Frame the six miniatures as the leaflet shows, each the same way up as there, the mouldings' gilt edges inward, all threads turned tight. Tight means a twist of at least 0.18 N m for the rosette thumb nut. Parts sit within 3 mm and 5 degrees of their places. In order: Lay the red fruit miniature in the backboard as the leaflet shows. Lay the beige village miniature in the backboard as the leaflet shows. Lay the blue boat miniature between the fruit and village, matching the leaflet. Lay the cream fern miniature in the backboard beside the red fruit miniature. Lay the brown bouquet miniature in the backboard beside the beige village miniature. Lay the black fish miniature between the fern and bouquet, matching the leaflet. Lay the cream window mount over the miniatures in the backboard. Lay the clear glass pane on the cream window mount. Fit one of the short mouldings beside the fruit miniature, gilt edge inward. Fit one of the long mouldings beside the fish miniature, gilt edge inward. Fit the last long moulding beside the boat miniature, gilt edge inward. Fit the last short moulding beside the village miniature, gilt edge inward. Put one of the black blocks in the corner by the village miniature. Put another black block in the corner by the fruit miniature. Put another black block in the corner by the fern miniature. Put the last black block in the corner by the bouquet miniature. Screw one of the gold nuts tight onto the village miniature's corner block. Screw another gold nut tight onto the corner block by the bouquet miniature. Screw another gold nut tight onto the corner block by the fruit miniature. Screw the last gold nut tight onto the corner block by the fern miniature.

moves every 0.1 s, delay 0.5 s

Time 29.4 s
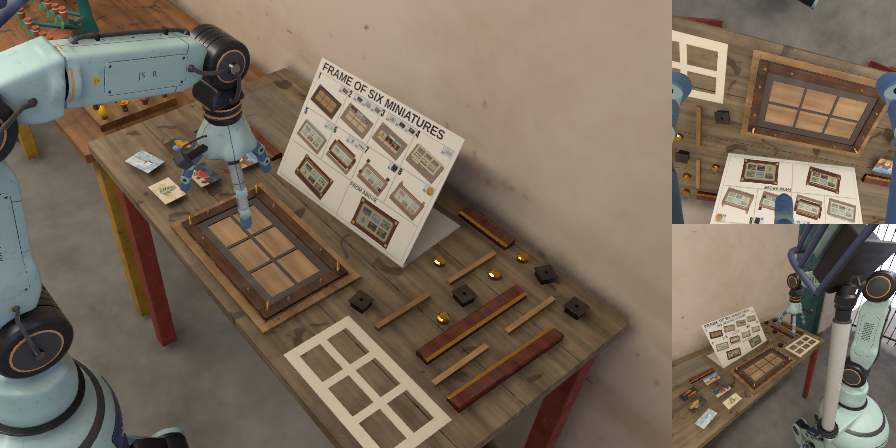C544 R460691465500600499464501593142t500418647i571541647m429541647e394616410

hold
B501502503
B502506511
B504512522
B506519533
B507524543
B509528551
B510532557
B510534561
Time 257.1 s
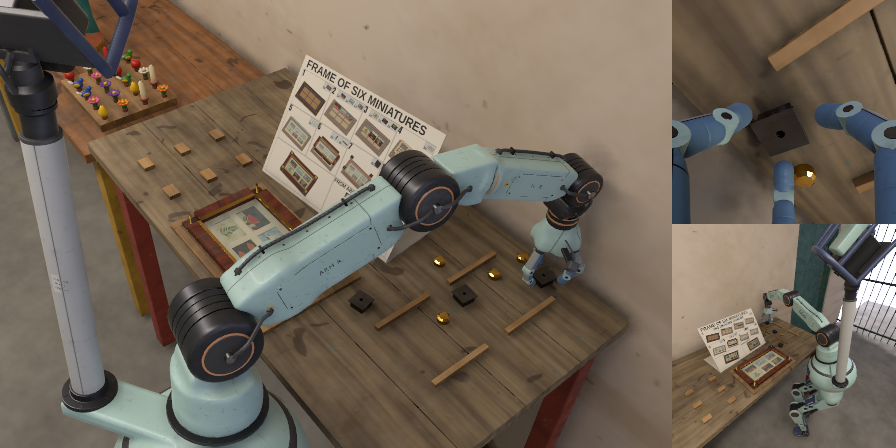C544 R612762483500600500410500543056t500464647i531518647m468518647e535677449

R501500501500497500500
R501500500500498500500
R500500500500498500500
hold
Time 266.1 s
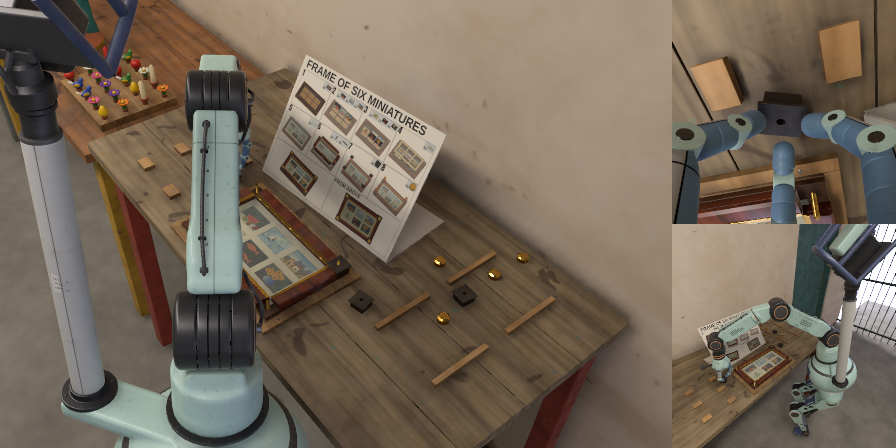C544 R445761566500600500599500487025t500475646i519513646m488507645e454662488

Rt500491501i510504501m484510502
Rt500490501i511505501m483510502
Rm488507501
hold
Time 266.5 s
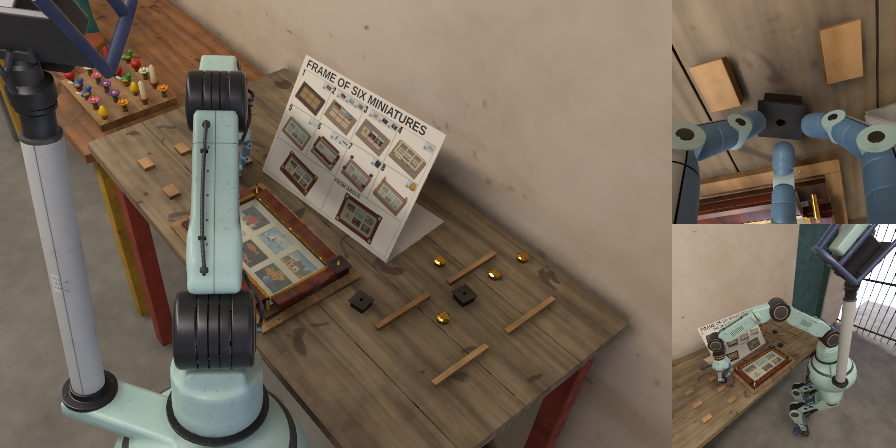C544 R445761566500600500599500487025t500475646i519513646m488507645e454662488

hold
hold
hold
hold
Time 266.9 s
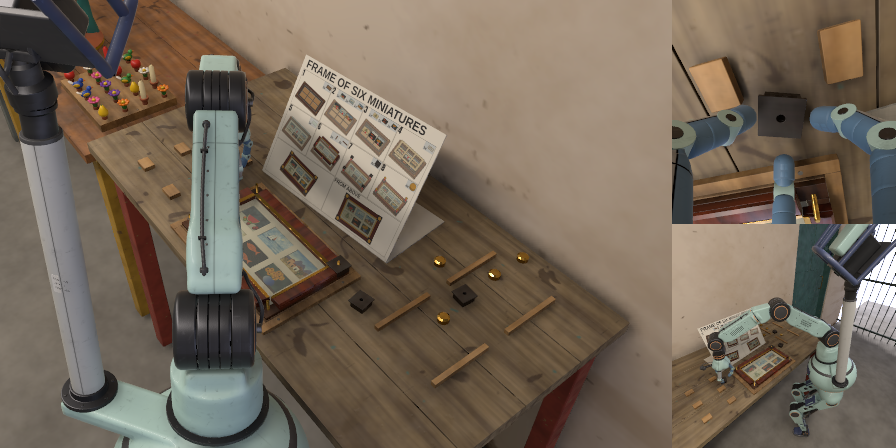C544 R445761566500600500599500487049t500466647i528517646m473516647e454662488

R499499502500508500500
R497499504500515500500
R496499504500518500500
R496499504500518500500
R497500503500514500500
R498502502500509500500
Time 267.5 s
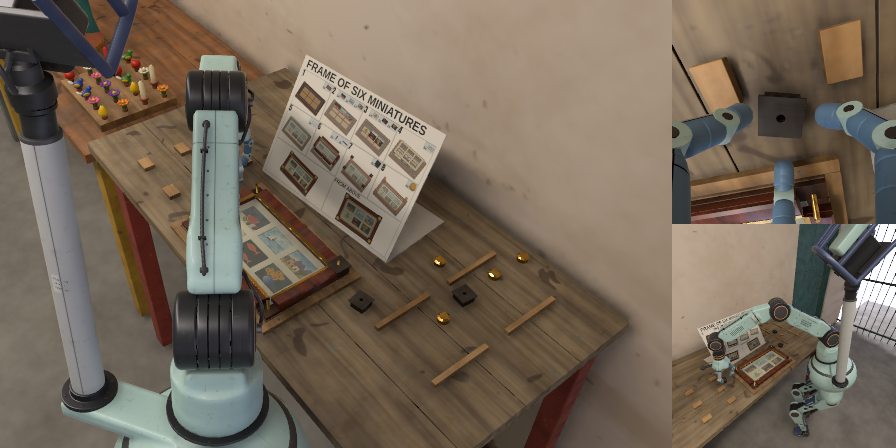C544 R445761566500600500599500487055t500465647i531518646m469518647e454662488

R499504501500505500500
R500504500
R500503500
R500502501
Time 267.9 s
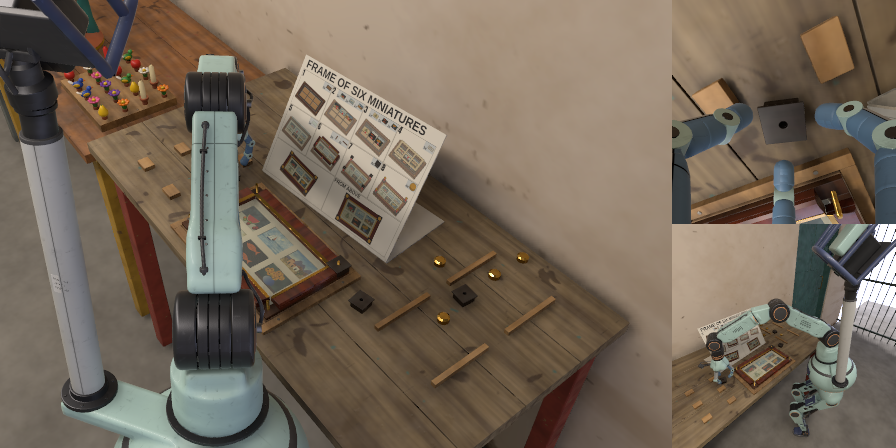C544 R444760568500600500593500463055t500465647i531518646m469518647e453663488

hold
hold
hold
Rt500505500i496498500m504497500
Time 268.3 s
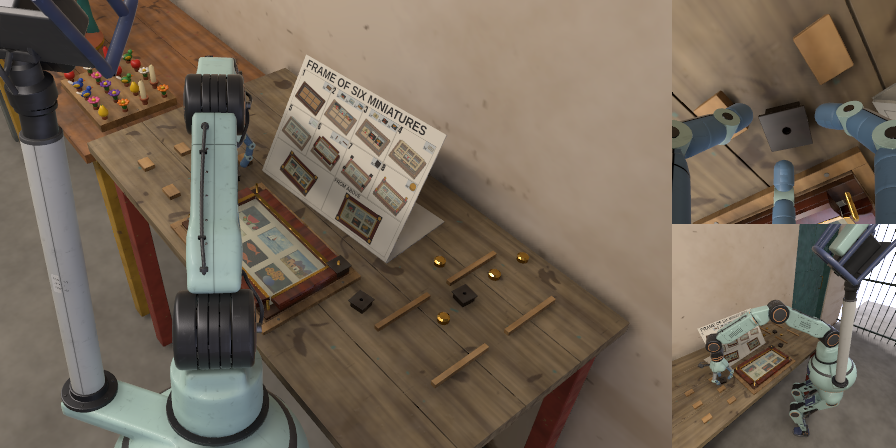C544 R443762568500600500589500455055t500465647i531518646m469518647e453664489

hold
Rt500505500i496498500m504498500
Rt500505500i496498500m505498500
Rt500505500i496498500m504498500
Rt500505500i496498500m504498500
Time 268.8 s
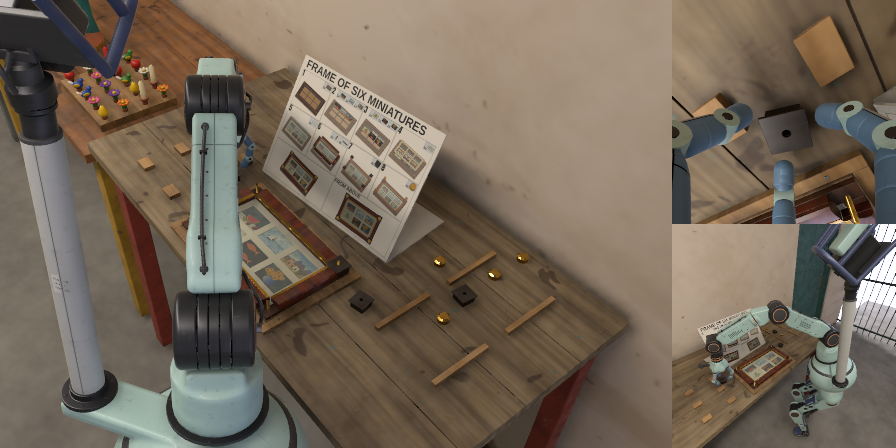C544 R443762568500600500589500455055t500465647i531518646m469518647e453665489

Rt500505500i496498500m504497500
Rt500505500i496497500m504497500
Rt500506500i496497500m499500500
Rt500506500i496497500m499501500
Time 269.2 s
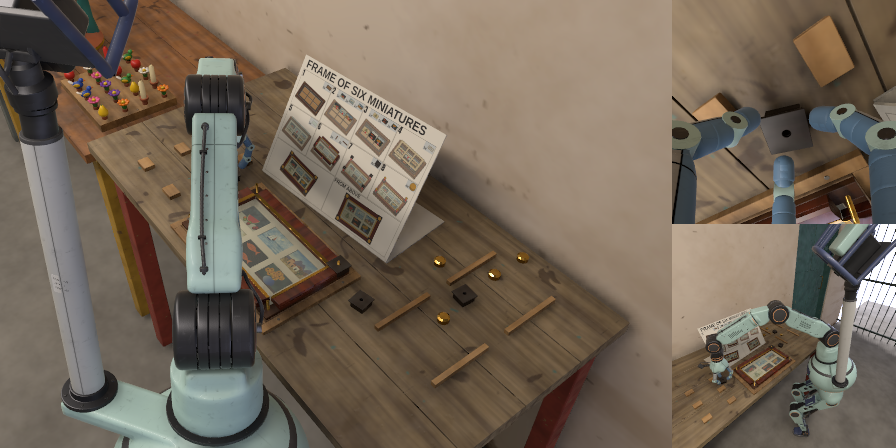C544 R443762568500600500589500455042t500472647i526515646m475515647e453665489

Rt500505500i499500500
Rt500503498i496497498m505497498
Rt500506497i492495496m509494497
Rt500509495i488492494m513492495
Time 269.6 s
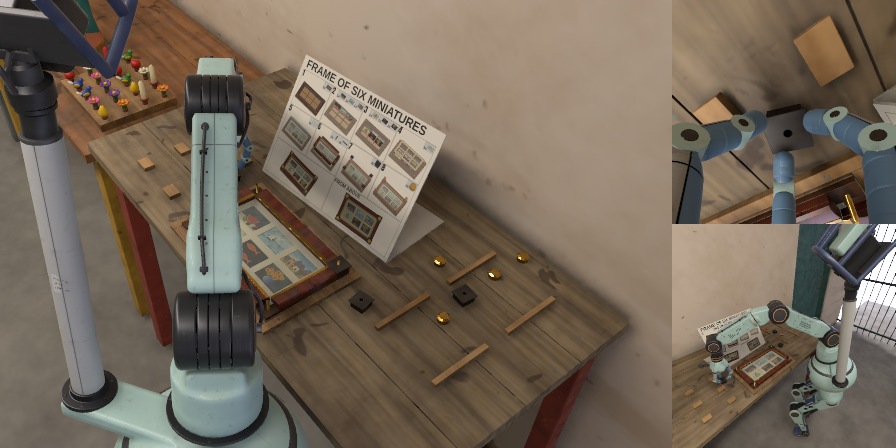C544 R443762568500600500589500455033t500477647i522513647m478513647e453665489

Rt500509496
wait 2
Rt500508496i489493495m511494495
Rt500501498i496497497m505497497
Rt500493499i503501499m499501499
Rt500491500i505503500m496503500
Rt500490501i506504501
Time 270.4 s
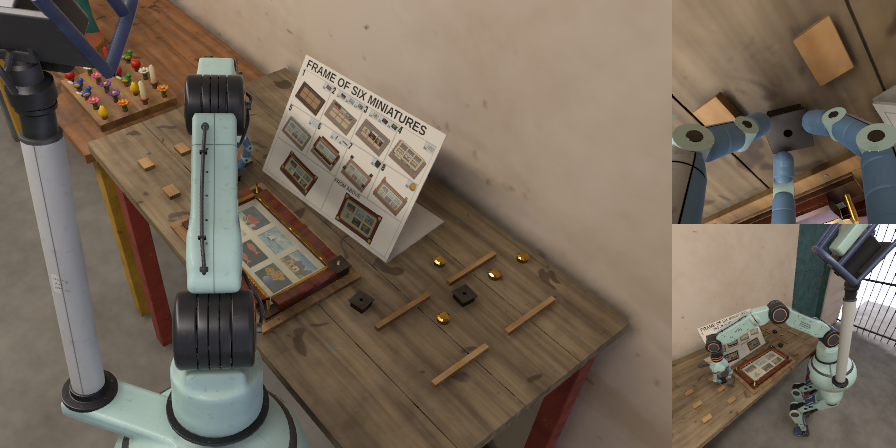C544 R443762568500600500589500455032t500479647i521513647m477513647e453665489

Ri504503501
Rt500498500i501501500
Rt500501500
hold
R500501500
R500502500
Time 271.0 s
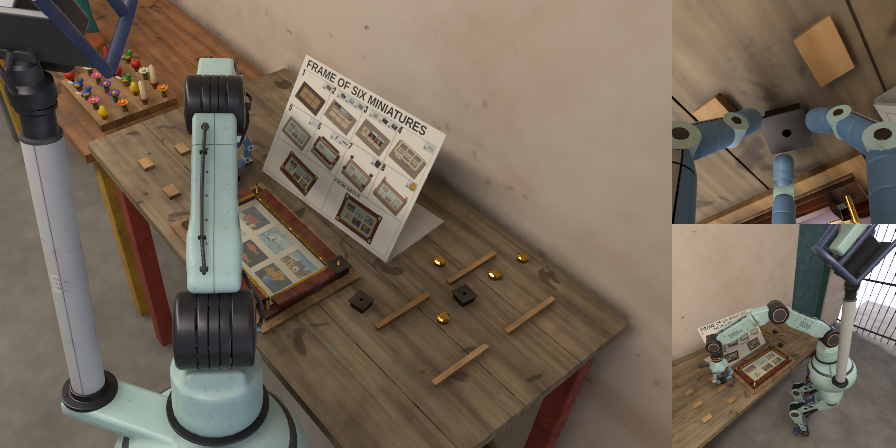C544 R443762568500600500589500455042t500471646i525514646m475514646e453665489

hold
R500501500
hold
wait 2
Rt500505500i496498500m504498500
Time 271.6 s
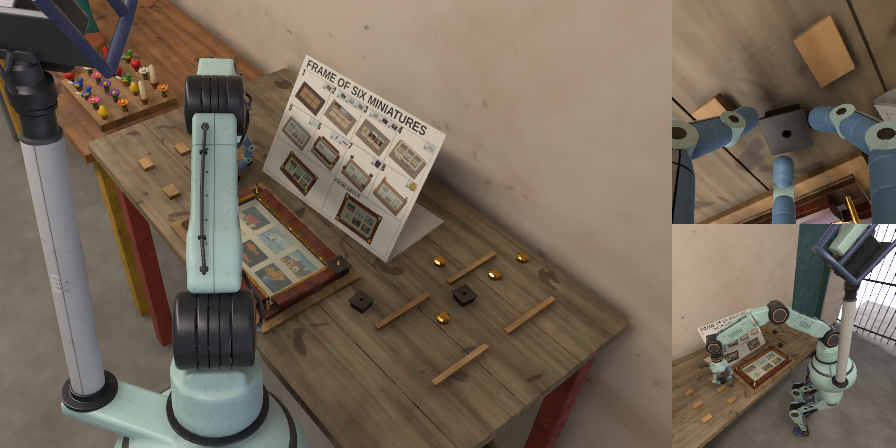C544 R443763568500600500589500455045t500470647i526515646m474515646e453665489

hold
Rt500505500i496498500m504498500
Rt500502499i498498499m502498499
Rt500505497i494496497m506496497
Ri493496497m507495497
Rt500506499
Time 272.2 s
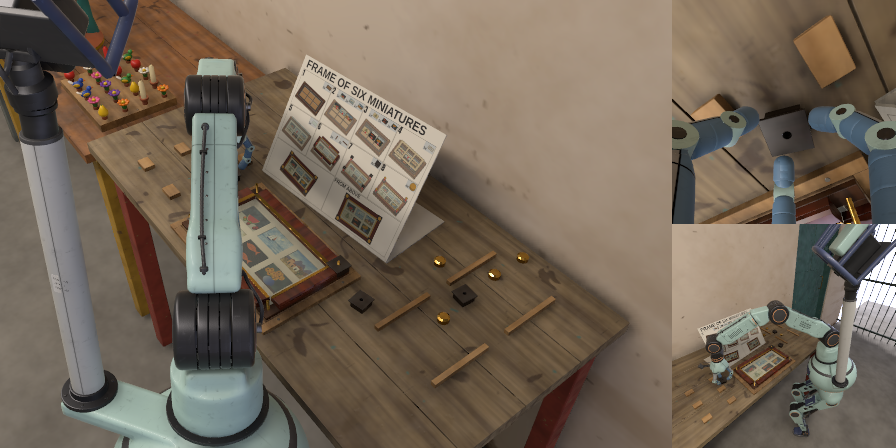C544 R443763568500600500589500455043t500471647i525515646m474515646e453665489

Rt500504500i495497499m505497499
R500502500i495497498m506497498
Rt500503499i493496498m507496498
Rt500504498i492495497m508495497
R500498500t500505498m509495496
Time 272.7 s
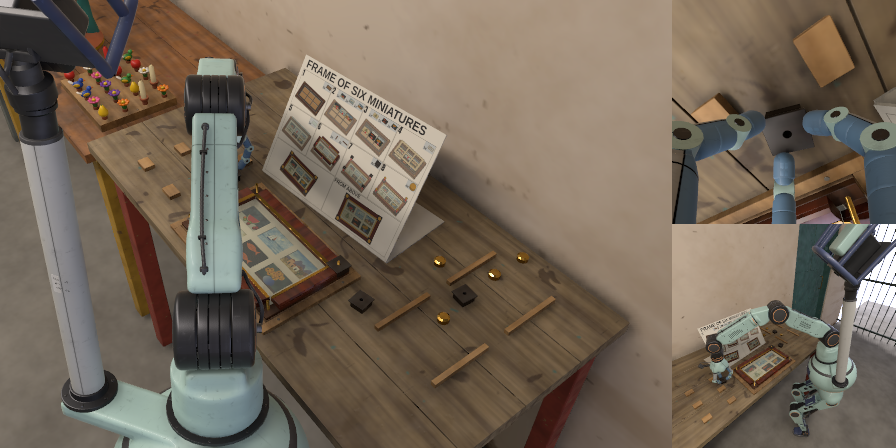C544 R443762568500600500589500455033t500476645i521512645m478513645e453665489

R500491500
R501479498500499500500
R504469494500497500500
R512468485500493500500
R522473474499488500500
R526480468499485500500
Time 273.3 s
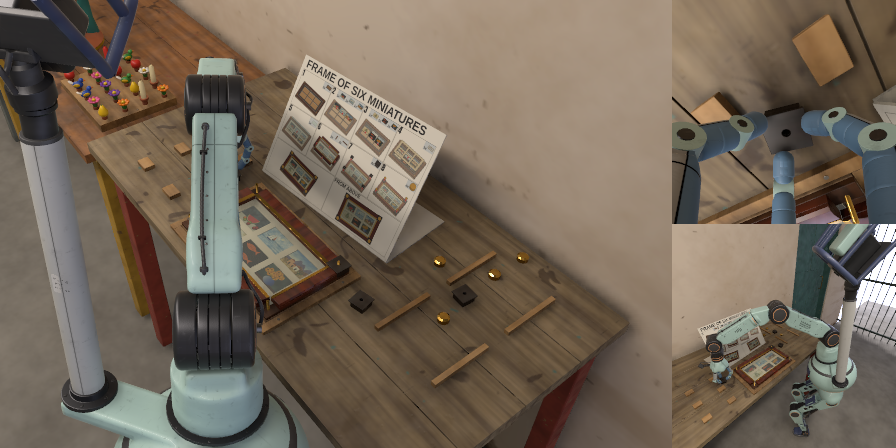C544 R444762568500600500589500455032t500477645i521512645m479512646e453665489

R527483467500484499500
R522486473500486499500
R516489480499490500500
R510494488499494500500
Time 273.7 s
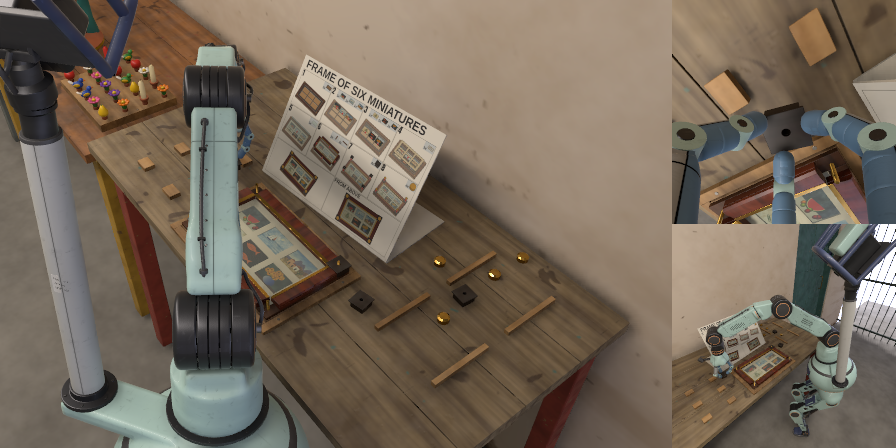C544 R446751565500600501592500460032t500477645i521512646m479512645e454656484

R504497495
hold
hold
hold
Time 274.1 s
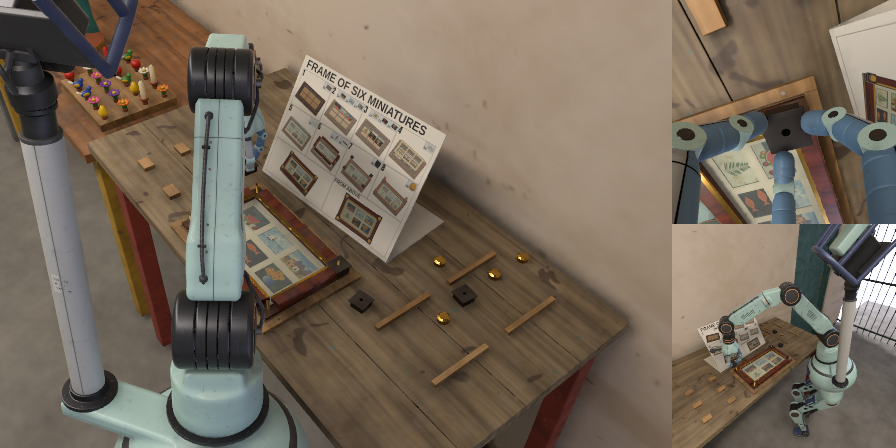C544 R456743552501600501598500482032t500477645i521512646m479512645e460643473

R501509502
R502517503500502500500
R503520503
R502518503501502500500
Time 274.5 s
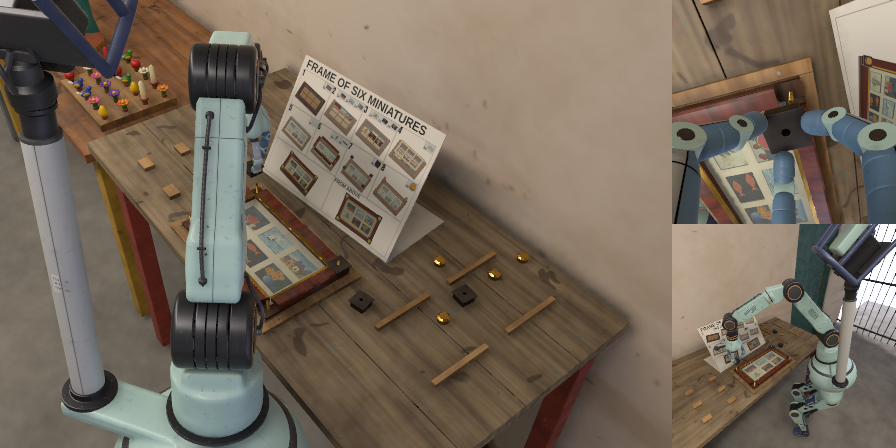C544 R459741548500600500599500487032t500477645i521512646m479512645e461640470

R501515502
R501509501
R500504500
hold
